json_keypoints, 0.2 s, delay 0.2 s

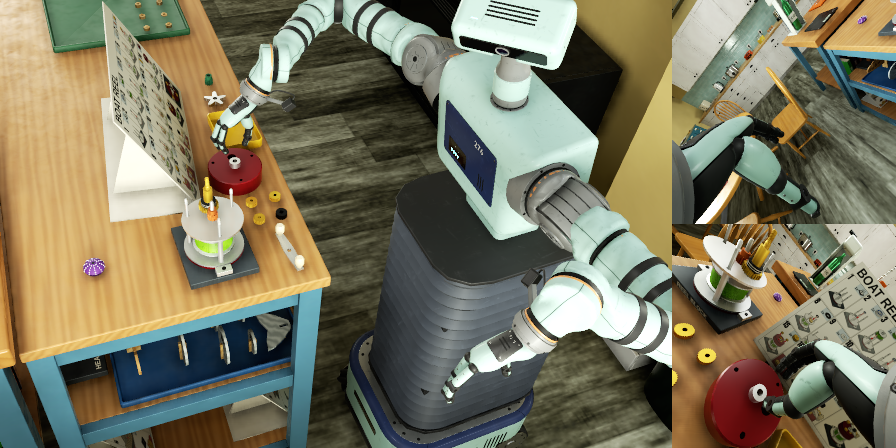R 477 -323 96, 0 0 -100, 100 9 0, 34, tips 12 16 104, 20 63 105, 6 63 105. L 356 448 249, 0 0 -100, -100 0 0, 81, tips 13 10 103, 18 -89 104, 3 -90 105. Base. Camera 841 877 1188, -32 -61 -73, -92 39 8
{"right": {"points": [477.2, -323.1, 216.0, 449.9, -325.2, 96.1, 503.5, -320.2, 95.9], "thumb": [12.2, 16.3, 104.3], "index": [20.2, 62.6, 105.0], "middle": [5.5, 62.8, 105.4]}, "left": {"points": [356.1, 447.7, 368.9, 305.6, 447.5, 248.9, 406.2, 447.6, 248.8], "thumb": [12.7, 10.3, 103.3], "index": [17.8, -89.0, 104.3], "middle": [3.4, -89.5, 105.3]}, "base": [0.0, 0.0, 0.000]}

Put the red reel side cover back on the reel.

{"right": {"points": [475.6, -323.6, 209.6, 448.6, -326.1, 89.6, 502.3, -321.4, 89.6], "thumb": [12.4, 16.9, 104.6], "index": [20.2, 62.7, 105.0], "middle": [5.6, 62.3, 105.2]}, "left": {"points": [356.2, 447.7, 368.7, 305.7, 447.5, 248.8, 406.3, 447.6, 248.6]}, "base": [0.0, 0.1, 0.000]}
